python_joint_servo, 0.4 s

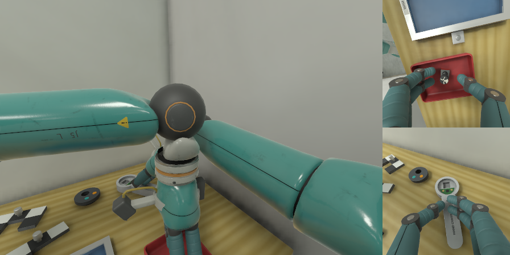R joints 60 -4 -26 48 48 -55 52, 573 175 825, 27 66 -70, 93 -37 1, 3, tips 0 -11 145, 12 9 146, -12 10 147. L joints 64 30 -64 98 -114 95 101, 390 48 814, -5 2 -100, 90 44 -4, 42, tips 0 30 144, 12 -28 146, -12 -30 146. Torso joints 486. Base. Camera 200 7 1089, 95 8 -29, 8 -100 0
right.servo_j([1.045, -0.070, -0.452, 0.845, 0.839, -0.952, 0.916])
right.gripper.move(0.003)
right.move_thumb(0.000, -0.011, 0.145)
right.move_index(0.012, 0.009, 0.146)
right.move_middle(-0.012, 0.010, 0.147)
left.servo_j([1.118, 0.530, -1.113, 1.705, -1.983, 1.657, 1.764])
left.gripper.move(0.042)
left.move_thumb(0.000, 0.030, 0.144)
left.move_index(0.012, -0.028, 0.146)
left.move_middle(-0.012, -0.030, 0.146)
torso.move(0.486)
base.move(0.000, 0.000, 0.000)

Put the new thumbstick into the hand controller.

right.servo_j([1.050, -0.076, -0.450, 0.808, 0.846, -0.943, 0.898])
right.gripper.move(0.009)
right.move_index(0.012, 0.009, 0.147)
right.move_middle(-0.012, 0.022, 0.151)
left.servo_j([1.147, 0.547, -1.085, 1.737, -1.947, 1.694, 1.780])
left.gripper.move(0.041)
left.move_thumb(0.000, 0.030, 0.145)
left.move_index(0.012, -0.029, 0.146)
left.move_middle(-0.012, -0.029, 0.147)
